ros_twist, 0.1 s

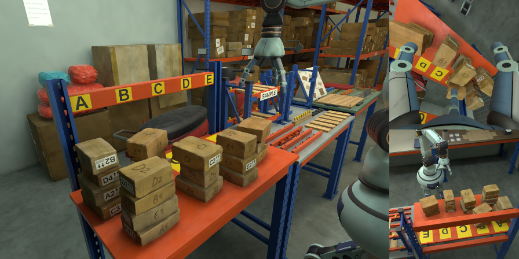R 331 99 396, 0 0 -100, 0 100 0, 142, tips 0 -82 147, 71 41 147, -71 41 147. Base. Camera 34 856 545, 59 -72 -37, -78 -62 -2

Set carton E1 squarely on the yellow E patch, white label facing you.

twist: {linear: {x: 0.000, y: 0.000, z: 0.000}, angular: {x: 0.00, y: 0.00, z: 0.00}}
gripper: {position: 0.142}
thumb: {thumb_x: 0.000, thumb_y: 0.000, thumb_z: 0.000}
index: {index_x: 0.000, index_y: 0.000, index_z: 0.000}
middle: {middle_x: 0.000, middle_y: 0.000, middle_z: 0.000}
cmd_vel: {linear: {x: 0.005, y: 0.011}, angular: {z: -0.01}}
